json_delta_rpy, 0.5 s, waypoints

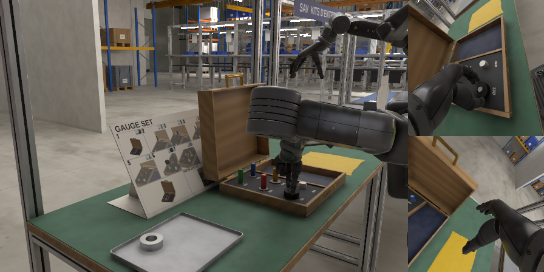R 436 -334 390, 0 0 -100, 100 0 0, 96, tips 15 -12 123, 21 106 124, 4 106 125, -13 107 122, -28 104 102. L 351 56 68, 1 1 -100, -40 92 1, 44, tips 15 -17 124, 24 -75 126, 7 -76 126, -10 -43 56, -22 -42 51. Base. Camera 44 1071 473, 51 -83 -23, -85 -53 0

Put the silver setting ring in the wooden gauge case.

{"right": {"position": {"x": -0.2, "y": 0.3, "z": 0.1}}, "left": {"position": {"x": 52.7, "y": 67.9, "z": 38.0}, "rotation": {"roll": -0.1, "pitch": 0.2, "yaw": 4.8}, "grip": 0.76, "thumb": {"thumb_x": 0.0, "thumb_y": 14.0, "thumb_z": 0.1}, "index": {"index_x": 0.1, "index_y": -15.3, "index_z": 0.0}, "middle": {"middle_x": 0.0, "middle_y": -15.4, "middle_z": 0.1}, "ring": {"ring_x": 0.0, "ring_y": 2.3, "ring_z": 7.4}, "little": {"little_x": 0.8, "little_y": 0.9, "little_z": 5.7}}}
